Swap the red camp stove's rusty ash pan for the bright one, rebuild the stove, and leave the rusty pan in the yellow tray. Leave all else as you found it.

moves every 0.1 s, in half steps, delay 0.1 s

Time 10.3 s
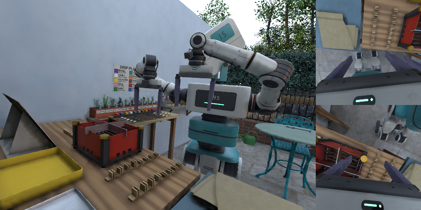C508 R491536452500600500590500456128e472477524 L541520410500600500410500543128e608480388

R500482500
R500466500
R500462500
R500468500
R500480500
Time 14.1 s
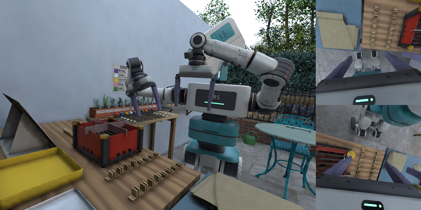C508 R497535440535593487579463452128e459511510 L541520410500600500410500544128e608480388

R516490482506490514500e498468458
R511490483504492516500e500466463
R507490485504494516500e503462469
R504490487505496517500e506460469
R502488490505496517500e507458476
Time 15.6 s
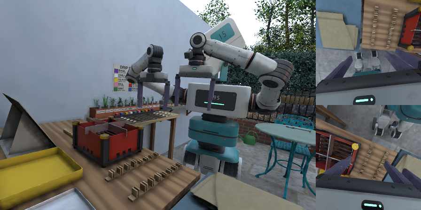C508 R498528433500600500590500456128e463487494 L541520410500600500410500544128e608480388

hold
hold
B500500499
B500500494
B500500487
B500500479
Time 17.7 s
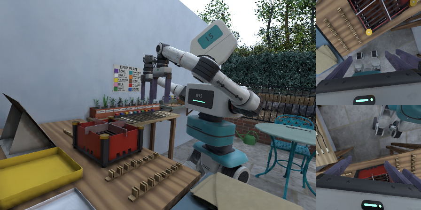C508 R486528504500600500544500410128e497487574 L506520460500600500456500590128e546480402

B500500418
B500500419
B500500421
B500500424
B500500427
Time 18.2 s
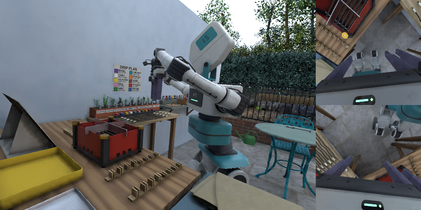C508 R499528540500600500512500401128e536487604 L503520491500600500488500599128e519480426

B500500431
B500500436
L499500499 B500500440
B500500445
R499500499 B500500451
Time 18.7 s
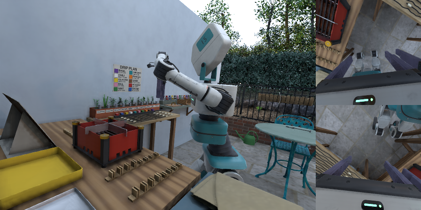C508 R516528563500600500486500401128e566487615 L507520514500600500513500599128e506480446

B500500458
B500500464
B500500471
L500500497 B500500478
B500500486
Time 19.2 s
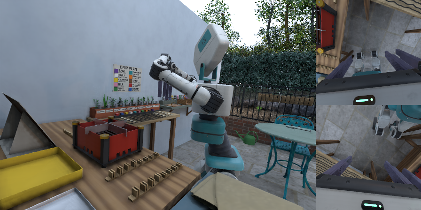C508 R527528573500600500473500404128e583487618 L512520526500600500527500596128e502480458

R499500499 B500500493
B503500503
R499500499 B509500517
B518501534
B526501549
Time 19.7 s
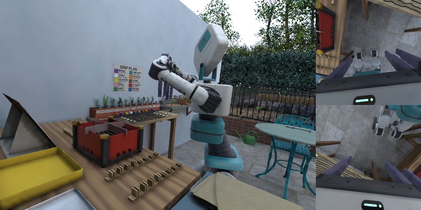C508 R524528572500600500474500403128e574487618 L509520526500600500526500597128e499480455

R496500499 L494500497 B532501560
L497500497 B535502565
R499500499 B536502566
B533502562
B528502553
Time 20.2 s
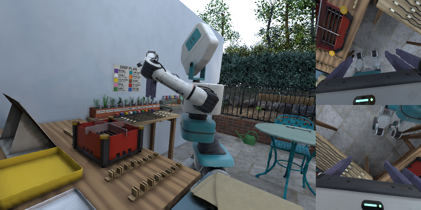C508 R487528556500600500497500400128e524487612 L484520507500600500503500600128e491480436

B521501540
B513500524
R503500503 L503500503 B505500509
R504500504 L503500506 B500500501
L503498503 B500500501
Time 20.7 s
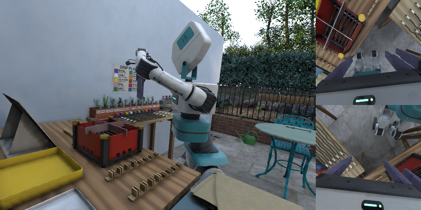C508 R472528546500600500508500400128e508487607 L474520497500600500492500600128e489480429

B502500504
B503500506
B504500507
B505500508
B506500510
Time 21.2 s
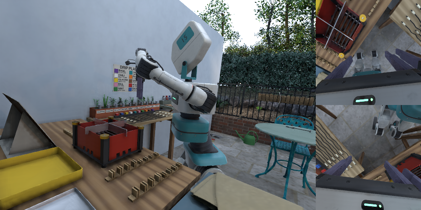C508 R470528545500600500510500400128e504487606 L473520496500600500490500600128e489480427

B506500511
B506500512
B507500513
B508500514
B508500515
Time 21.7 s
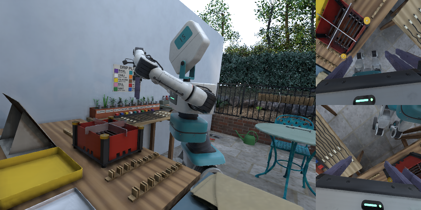C508 R464528540500600500514500401128e495487602 L469520491500600500486500599128e489480423

B508500516
L500500500 B509500516
B509501517
B509501517
B509500517
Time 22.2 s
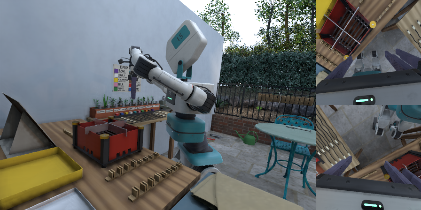C508 R456528533500600500520500402128e483487597 L464520484500600500479500598128e488480418

B509500517
B509500518
B509500518
B509500517
B509500516
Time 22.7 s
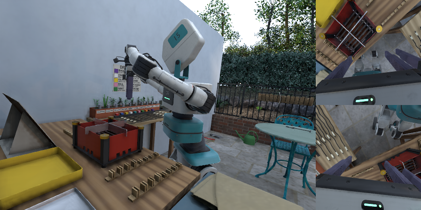C508 R449528525500600500527500404128e471487590 L460520477500600500473500596128e488480412

B509500515
B508500515
B508500515
B507500514
B507500512
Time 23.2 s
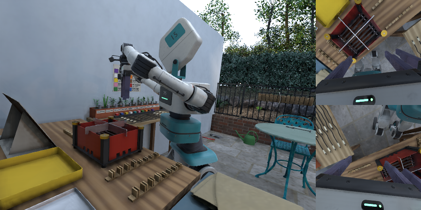C508 R443528518500600500532500405128e462487585 L457520471500600500468500595128e488480408

B506500511
B505500510
B505500509
B504500507
B503500506
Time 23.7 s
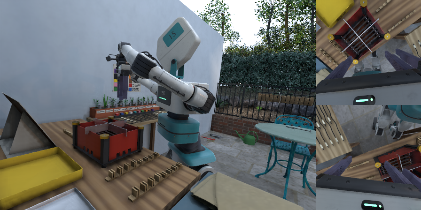C508 R438528512500600500536500407128e454487580 L454520465500600500464500593128e488480404

B502500505
B502500503
hold
hold
hold
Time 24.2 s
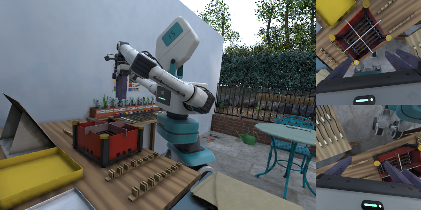C508 R437528510500600500537500407128e453487579 L453520464500600500463500593128e488480403

hold
hold
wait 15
R492488500500504500460
R479478501501510499460e503480492
R453494501500520497460e500482489
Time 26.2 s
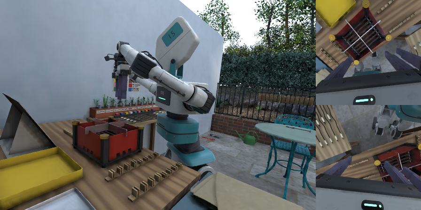C508 R435525510501600500534500406125e453485578 L453520464500600500463500593128e488480403

R428520501501532496460e490498484
R405542500501544496460e479508476
R390550499500550494460e473512467
R385552500500552494460
R385552500500552494471
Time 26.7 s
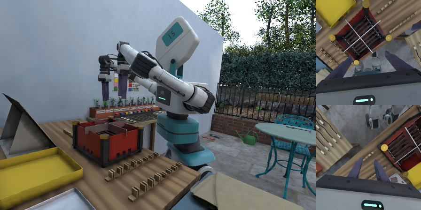C508 R409535511507600499494500400025e447487570 L453520464500600500463500593128e488480403

R384552499499552496500
R387552499500550497500
R400546498499544499500
R414540498499538499500
R422534498499534499500
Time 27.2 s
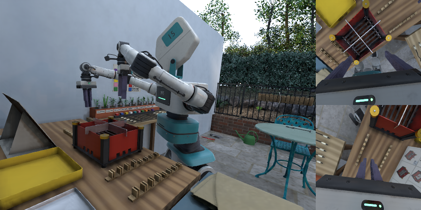C508 R381548511512599494452501412016e438493551 L453520464500600500463500593128e488480404

R434530498499530499500
R451522498499522501500 L499498499500500500460
R473512498500510503500 L499490499500496500460
L496490496500492503460e511480497
L490516490497484506500e517478486
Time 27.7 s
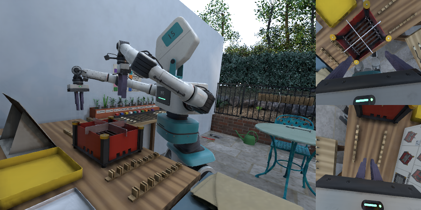C508 R371553510511599492439500421016e435498536 L453518464499600500460500592128e489478404

L483546480496474510500e517482478
L476574473493464513460e510496473
L475592469491458514460e500512477
L475596469489458514460
L478584471489462511460
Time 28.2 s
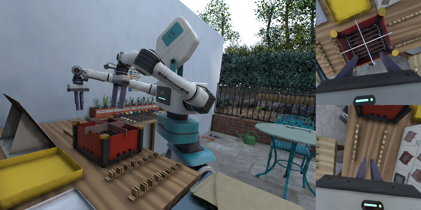C508 R370553510511599492439500421016e435497536 L447539456489599490432500573067e491479398

L483562480491472508461
L490540487494482506500
L496518493
L499504499500498500500
hold
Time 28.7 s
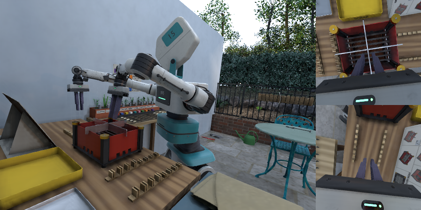C508 R370553510511599492439500421016e435497536 L444548453487598483421500562028e489481399

hold
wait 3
L499516499
L497532494
L499540496501498501500
L500542500
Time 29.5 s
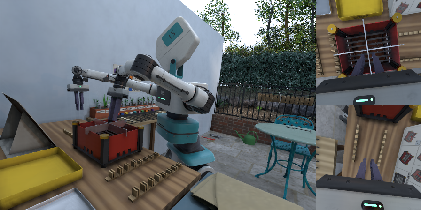C508 R370553510511599492439500421016e435497536 L444553453487598484421500562028e488484398

L500536500500500500500
L500528500500500500472
L500514500500500500500
L500504500
hold
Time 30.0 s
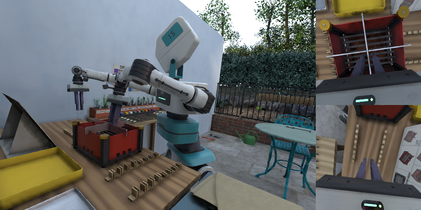C508 R370553510511599492439500421016e435497536 L444560453487598484421500561025e487487397

hold
hold
L500496500
L500480500
L500458500
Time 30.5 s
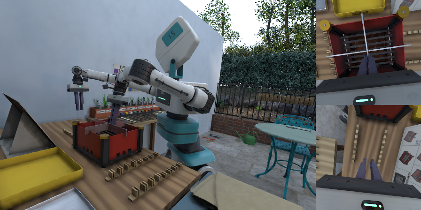C508 R370553510511599492439500421016e435497536 L444559453487598484421500561003e487486397

L500434500
L503418497499498501500
L513428490499490501500
L528454480500478500500e521468490
L550478468500464500500
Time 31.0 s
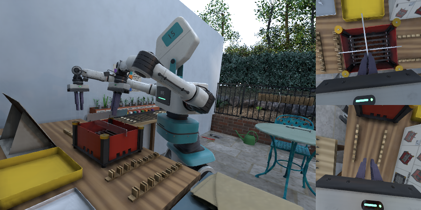C508 R370553510511599492439500421016e435498536 L447542451488598483416499554003e492478397

L565492458500454500500
L574498453499448499500
L578500451499444499500
L581500451499442499500
L581500451499442499500e549482452
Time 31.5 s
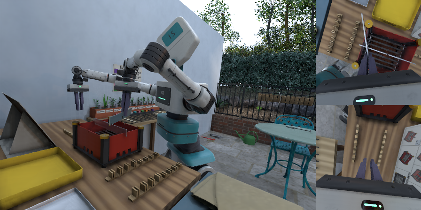C508 R370553510511599492439500421016e435498536 L467541438498598479400499507003e502473384

L581500451500442500500e553482454
L581500451500442500500e556488451
L581502451500442497500e558492451
L580502453500442497500
L578502454499444499500
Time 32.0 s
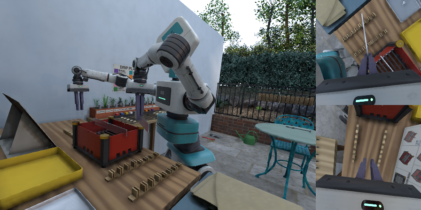C508 R370553510511599492439500421016e435497536 L489542425509598482411499454003e518470370

L575506457499446499500
L561522465500456497500
L544542474500468497500
L527574485499480499500e507526482
L513600493499490499500e483532489
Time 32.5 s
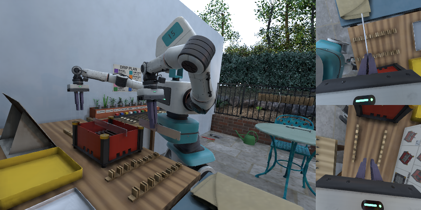C508 R371553510511599492439500421016e435497536 L503552416515598487434500425003e530476360

L507612496499496499500e466540491
L506610497500496500500e463544494
L504586499e469536497
L503556500e477526500
L501526501e489512500
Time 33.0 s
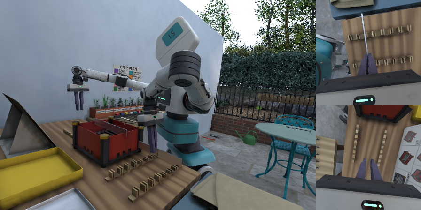C508 R370553510511599492439500421016e435497536 L505578415516598487436500423003e521486359

hold
L500498500
hold
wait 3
L499512499
L497526500
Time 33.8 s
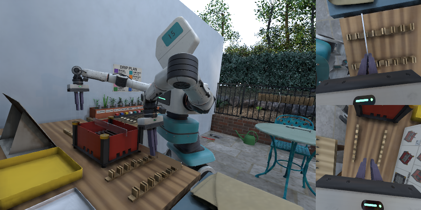C508 R371553510511599492439500421016e435497536 L505580415516598487436500423003e520487359

L497530500
L497524500
L500520500
L500518500
L500510500
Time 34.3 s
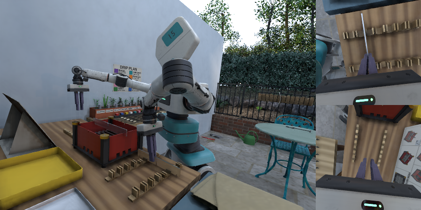C508 R370553510511599492439500421016e435497536 L504587415516598487436500423003e517491359

hold
hold
L500502500500500500524
hold
hold
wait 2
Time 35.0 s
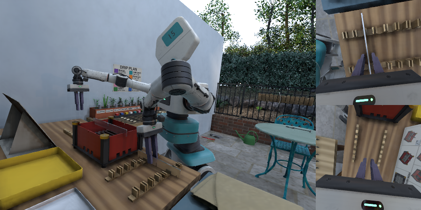C508 R370553510511599492439500421016e435497536 L504587415516598487436500423027e517491359

hold
L500486500
L500462500
L490440504e517464506
L474424514e508456514
L454416525500498500500e493456524
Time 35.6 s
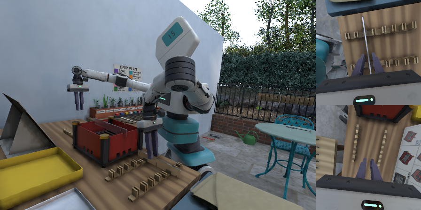C508 R371553510511599492439500421016e435498536 L503578416515598487436500423027e520485360

L437416533501498501500e481458532
L427416537e470462541
L425416540501500501500e470464544
L422428543503500503500e464472546
L413446546503498503500e454480553
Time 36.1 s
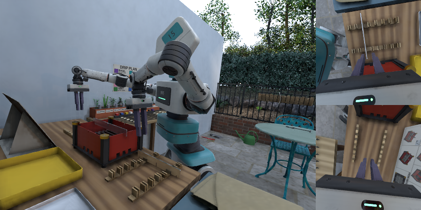C508 R370553510511599492439500421016e435498536 L485554426514598488437500422027e512474371

L405468551503498503500
L398488556504500504500
L393498557503500506500
L392502555503498506500
L392504555503498506500
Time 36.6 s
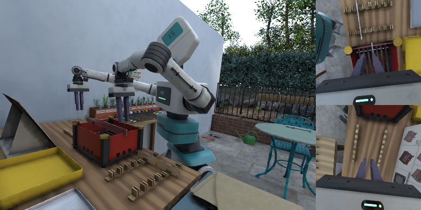C508 R370553510511599492439500421016e435497536 L458548441512599491438501422027e496476391

L396504554503498506500
L410504546
L435502533500500506500
L460502519500500506500
hold
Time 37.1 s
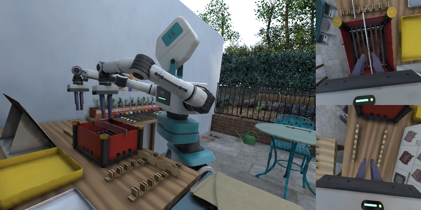C508 R370553510511599492439500421016e435497536 L435548453509599493439500421027e486482409

L496502499
hold
hold
hold
L500516500
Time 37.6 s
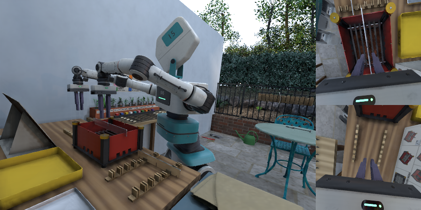C508 R370553510511599492439500421016e435497536 L434549453508599493439500421027e486482409

L499532501
L499540501
L500540500
L500534500
L500526500501500501472
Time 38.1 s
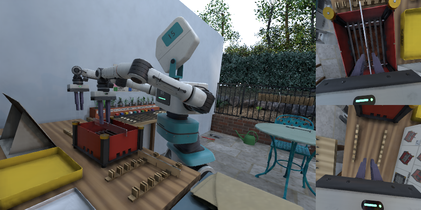C508 R370553510511599492439500421016e435497536 L434558453508599493439500421027e484486408

L500516500
hold
hold
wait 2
L500496500
L500480500
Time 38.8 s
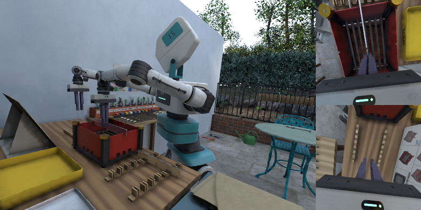C508 R370553510511599492439500421016e435497536 L434560453508600494439500421003e484487407

L501460499e507478507
L509446494e511470503
L519442487499500499500e516468490
L541458471e524470459
L564480454e537472430
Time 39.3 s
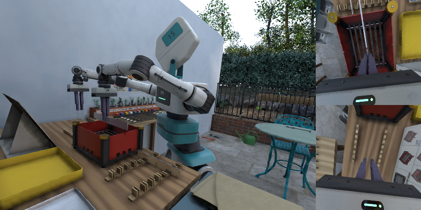C508 R370553510511599492439500421016e435497536 L437549451508600494439500421003e489480403

L585492441e550474411
L598496432500502497500e562478406
L604498429e569484407
L604498429e574492413
L604498429499502496500e580498419
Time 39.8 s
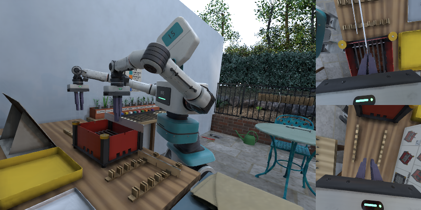C508 R370553510511599492439500421016e435497536 L461548434507600494438500422003e506474377

L604500429e587504423
L604500429e594510427
L601500432e597518433
L587508440500502497500e587524446
L568522453
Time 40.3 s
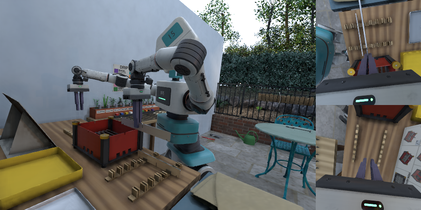C508 R371553510511599492439500421016e435497536 L489548415507600494437500422003e532479358

L544550471
L523576483497500497500
L510598493
L503604500e473538493
L501586501e476526498
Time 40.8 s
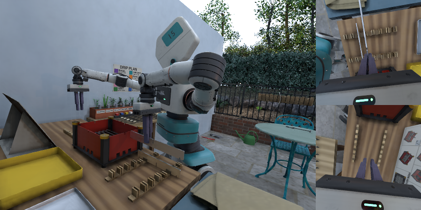C508 R370553510511599492439500421016e435497536 L497568409508599494436500423003e534489352

L500558500
L500526500
L500506500
hold
hold
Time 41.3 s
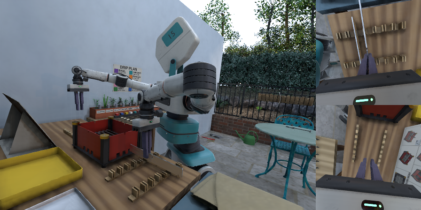C508 R370553510511599492439500421016e435498536 L497579409508599494436500423003e531492352

L500512500
L500526500
L500528500
L500522500
L501520501
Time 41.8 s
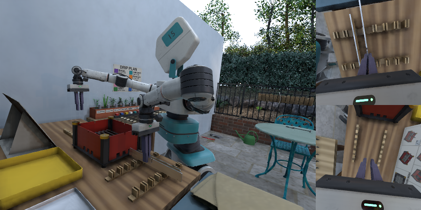C508 R370553510511599492439500421016e435498536 L497585409508599494436500423003e529495352

L501516499
L501508499
L500502500
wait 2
L500500500500500500524
hold
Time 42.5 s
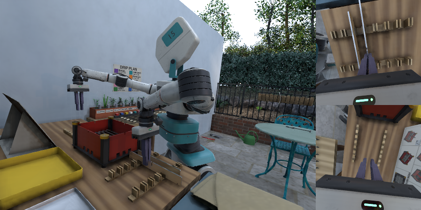C508 R370553510511599492439500421016e435498536 L497587409508599494436500423003e529496352

hold
hold
hold
hold
R504492499 L500490500500500500517
